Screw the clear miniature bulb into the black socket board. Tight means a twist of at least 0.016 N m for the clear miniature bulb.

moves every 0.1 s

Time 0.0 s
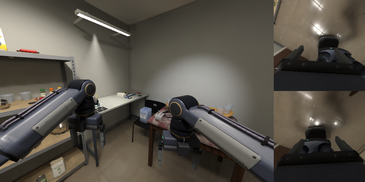C511 R537584323500600500600500491110e575545258 L451572334500600500600500491110e429547267 E506512

R500499499 L500499499
R500498499 L500497499
R500493499e500493500 L500493499e500493500
R500486499e500485500 L501486499e500485499
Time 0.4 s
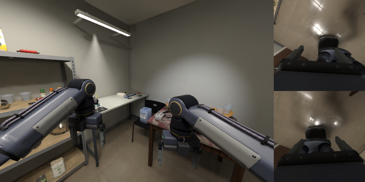C511 R537584323500600499600500491110e575546258 L451572334500600500600500491110e429548267 E506512

R500479499e500480500 L501480498e500480500
R501475499e499480501 L500475498e501480502
R500474499e499480501 L500473499e502479501
R500476499e500478501 L500476500e501478501
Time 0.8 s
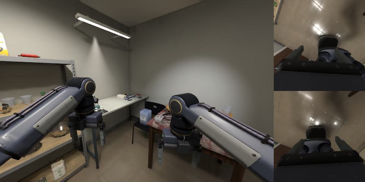C511 R537583323500600500600500491110e575547259 L451571334500600500600500491110e430548267 E506512

R500478499e500479500 L500478499e500479500
R500479499e500479500 L500478499e500479500
R500478499e500479500 L500477499e500478499
R501478499e500479500 L500478499e499479500
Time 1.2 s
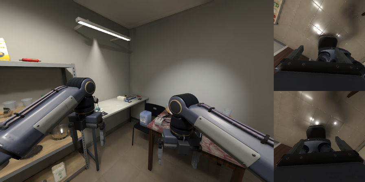C511 R537583323500600500600500491110e575547259 L451571334500600500600500491110e430548267 E506512

R501478499e500478500 L501478499e499479500
R500478498e500478499 L500478499e499479500
R500478498e500478500 L500478498e500478500
R500479499e500479500 L500479498e499479500
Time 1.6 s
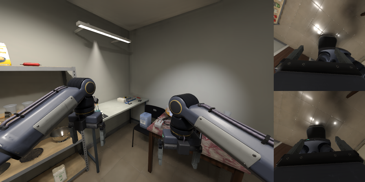C511 R537583323500600499600500491110e575547259 L451571334500600500600500491110e429548267 E506512

R500483499e501479499 L500483499e499479499
R500490499e501485499 L500490499e499485498
hold
hold
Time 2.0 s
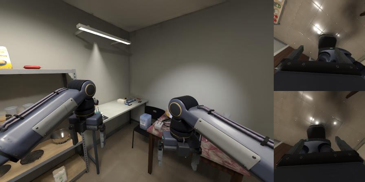C511 R537585323500600499600500491110e576545258 L451573334500600500600500491110e429546267 E506512

hold
hold
hold
B502499502
B505498505
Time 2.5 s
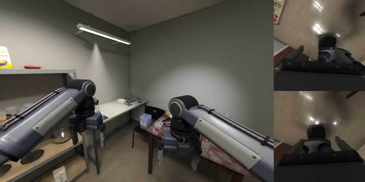C511 R537584323500600500600500491110e576545258 L451572334500600500600500491110e429547267 E506512

B510497509
B515495513
B520493517
L501499500 B524491521
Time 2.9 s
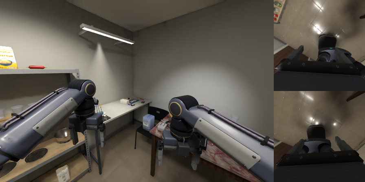C511 R537584324500600500600500491110e576545259 L451572334500600500600500491110e429547267 E506512

B528490525
B532489528
B537488532
B540486536
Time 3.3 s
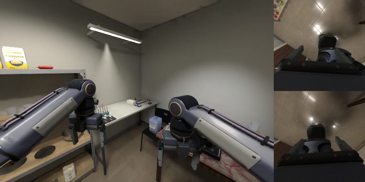C511 R537584323500600500600500491110e575545256 L451572334500600500600500491110e428547266 E506512

B544485539
B549484543
B551484545
B554483548
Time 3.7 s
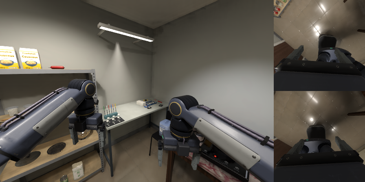C511 R537584324500600500600500491110e574545254 L451572334500600500600500491110e428547266 E506512

B557481550
B560480552
B564480556
B566480558
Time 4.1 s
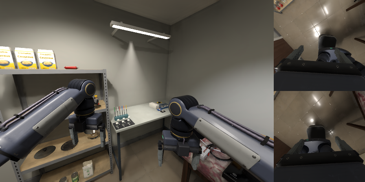C511 R537584323500600500600500491110e574545254 L451572334500600500600500491110e428547265 E506512

B566479558
B569478561
B571478562
B572478563
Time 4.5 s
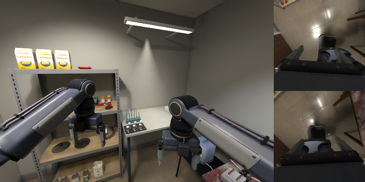C511 R537584324500600500600500491110e575545259 L451572334500600500600500491110e429547267 E506512

B572478563
B570479562
B571478563
B572478563
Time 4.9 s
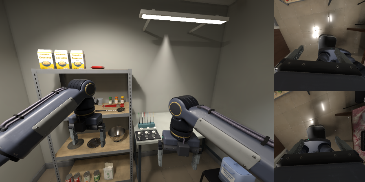C511 R537584323500600500600500491110e575545259 L451572334500600500600500491110e429547267 E506512

B573478563
B571478562
B569478561
B568479560
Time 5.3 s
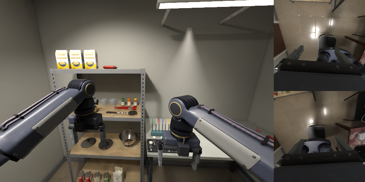C511 R537584323500600500600500491110e574545253 L451572334500600500600500491110e428547265 E506512

B566479558
B563480555
B561481554
B559481552
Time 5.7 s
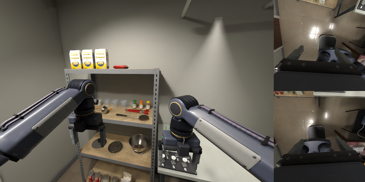C511 R537584323500600500600500491110e575545258 L451572334500600500600500491110e429547267 E506512

B556482549
B555482548
B551484544
B546485541
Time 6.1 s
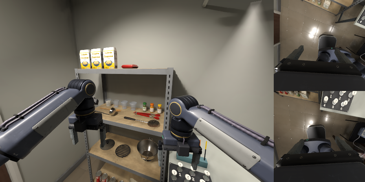C511 R537584323500600499600500491110e574545255 L451572334500600500600500491110e428547265 E506512

B543486538
B539487535
B535488531
B531489527
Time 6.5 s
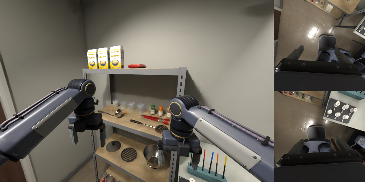C511 R537584323500600499600500491110e575545256 L451572334500600500600500491110e428547266 E506512

B526491523
B521493519
B517494515
B513495511
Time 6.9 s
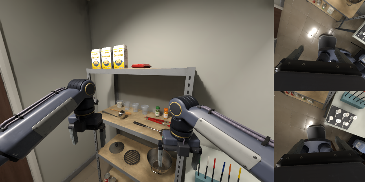C511 R537584323500600499600500491110e576545258 L451572334500600500600500491110e429547266 E506512

B508497507
B503499503
hold
hold
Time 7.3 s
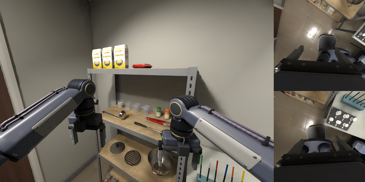C511 R537584323500600500600500491110e576545258 L451572334500600500600500491110e429547267 E506512

hold
hold
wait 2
E499500
E488504
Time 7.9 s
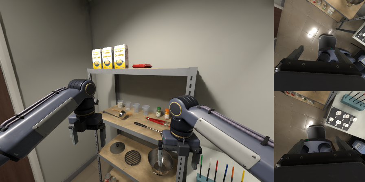C511 R537584323500600500600500492110e575545258 L451572334500600500600500491110e429547267 E506512

E465512
E435522
E405532
E377541
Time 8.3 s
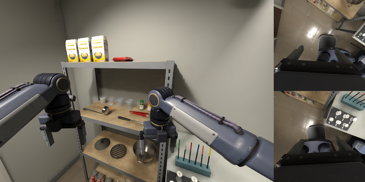C516 R515583329500600500599500514110e567544274 L428571320500600500599500514110e422545249 E493517

E357548
E345552
E341553
E346552
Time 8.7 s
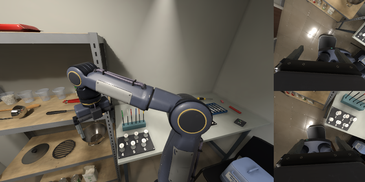C528 R452578318501600500571500571110e527539305 L389566259500600500571500570110e426541199 E457529

E360547
E384539
E412529
E446518
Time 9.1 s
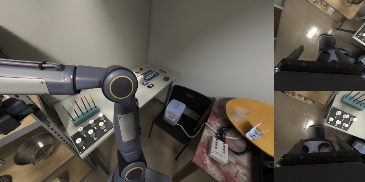C538 R414575281501600500524500597110e484536309 L390563197500600500524500597110e453537165 E425539

hold
hold
hold
hold
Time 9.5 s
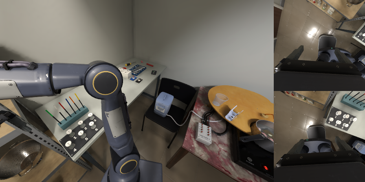C540 R410574273500600500515500599110e477535307 L394562187500600500515500599110e460536161 E420541

hold
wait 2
B500494500
B500481501
B501466503
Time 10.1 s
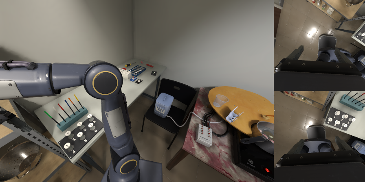C540 R410574273501600501514499599110e477535307 L394562188500600500515500599110e460537161 E420541

B501454504
B501446504
B501443504
B501446503
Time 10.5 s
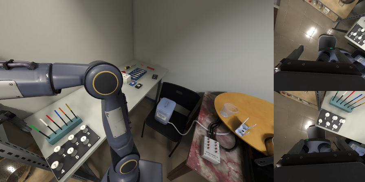C540 R410574273500600500515500599110e477535307 L394562188500600500515500599110e460536161 E420541

B501452503
B501463502
B500479502
hold
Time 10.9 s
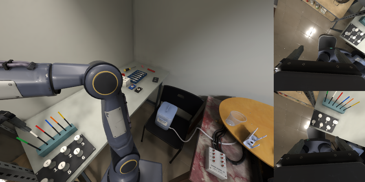C540 R410574272500600500515500599110e477535305 L394562187500600500515500599110e459536160 E420541

B500499500
B500499500
B500497500
B500496500
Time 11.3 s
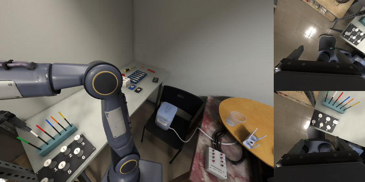C540 R410574273500600500515500599110e477535307 L394562187500600500515500599110e460536161 E420541

B501496500
B500495500
B500494500
B500493501
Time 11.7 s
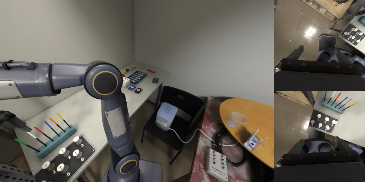C540 R410574273500600500515500599110e477535307 L394562187500600500515500599110e460536161 E420541

B500493501
B500492501
B500491500
B500490500
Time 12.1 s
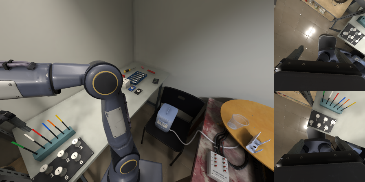C540 R410574273501600500515500599110e477535307 L394562187500600500515500599110e460536161 E420541

B500490501
B501490501
B501490501
B500490501
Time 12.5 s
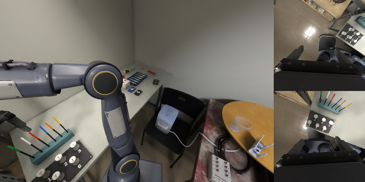C540 R410574273501600500515500599110e477535307 L394562187500600500515500599110e460536161 E420541

B500489501
B500489500
B500489500
B500490501
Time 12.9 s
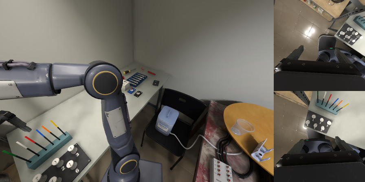C540 R410574273500600500515500599110e477535307 L394562187500600500515500599110e460536161 E420541

B500490501
B500490501
B500490501
B501490501
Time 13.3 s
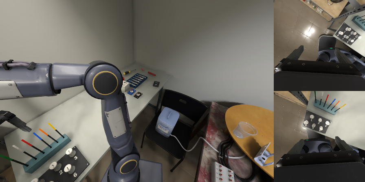C540 R410574273500600500515500599110e477535307 L394562187500600500515500599110e460536161 E420541

B501491500
B500492500
B500492501
B500493501
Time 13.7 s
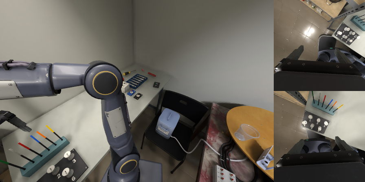C540 R410574273500600500515500599110e477535307 L394562187500600500515500599110e460536161 E420541

B500494500
B500495500
B500495500
B500496500
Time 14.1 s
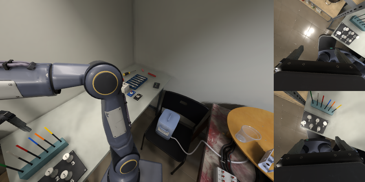C540 R410574273500600500515500599110e477535307 L394562187500600500515500599110e460536161 E420541

B500497500
hold
hold
hold
hold
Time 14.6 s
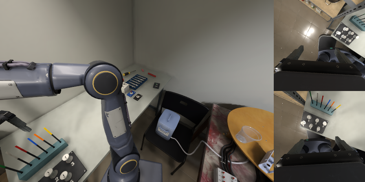C540 R410574273500600500515500599110e477535307 L394562187500600500515500599110e460536161 E420541

hold
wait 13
R515504518501498498494
R529509535502497496487
R536511543501496495500
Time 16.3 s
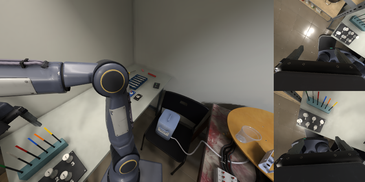C540 R416576280503600502512498599105e483536310 L394562187500600500515500599110e460536161 E420541

R535511542501496495486
R534510542502496495500
R534510541502496495493
R534510541502496494500
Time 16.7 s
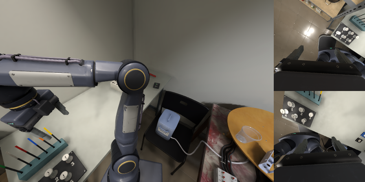C540 R430581299510599504506496600084e498538315 L394562187500600500515500599110e460536161 E420541

R534510541502496494494
R534511542502496494500
R534511541502496495493
R535511542502496495500
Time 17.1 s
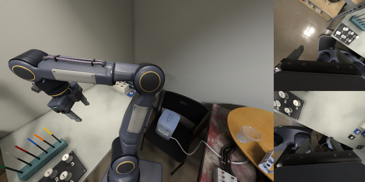C540 R443586317518598507499493600071e510541317 L394562187500600500515500599110e460536161 E420541

R534511541502496494494
R533511540502496494500
R533511541502496495493
R534511542502496495500e516507500
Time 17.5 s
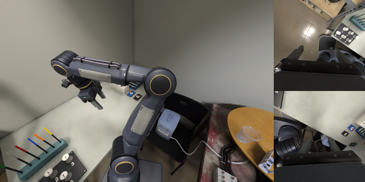C540 R457592336525596510493491599058e519544316 L394562187500600500515500599110e459536161 E420541

R533511541502497494494e513506500
R533511542501496494500
R534511542501496494493
R534512542502496495500
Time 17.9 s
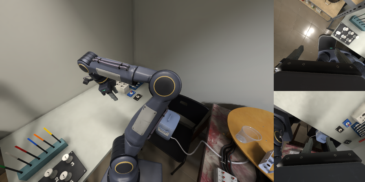C540 R471597354533594513486492599045e524546315 L394562187500600500515500599110e459536161 E420541

R532512541502496495494
R533512542502496494500
R532512541502497494493e496498502
R532511541501497494500e493498504
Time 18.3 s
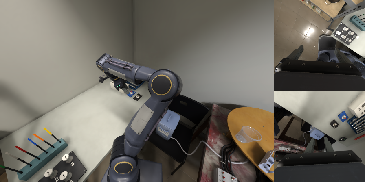C540 R485603372540590516481492598032e523546314 L394562187500600500515500599110e459536161 E420541

R532512541501496495494
R532512542502496495500
R532512543502496494497
R531513542502496494500e478496513
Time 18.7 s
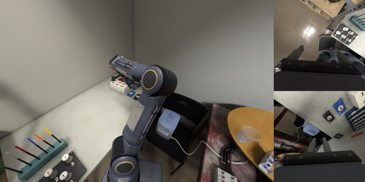C540 R499609390546587518475493597023e516543316 L394562187500600500515500599110e459536161 E420541

R531513541502496494500e489505520
R532514542502496494500e503515527
R531516542501496495500
R530517541501496495500
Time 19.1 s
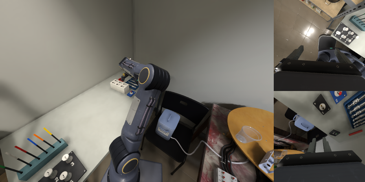C540 R512616408552583521469496595023e516549327 L394562187500600500515500599110e459536161 E420541

R531517541501496494497
R530516540501497494500
R531516541501497494500
R530516541501497494500
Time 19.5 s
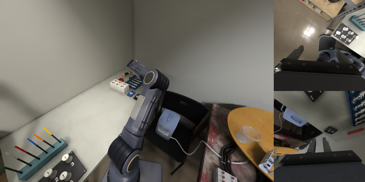C540 R526624425558578523464499593023e521563341 L394562187500600500515500599110e459536161 E420541

R528515538502497494500
R517508524502498496500
R506501509
hold
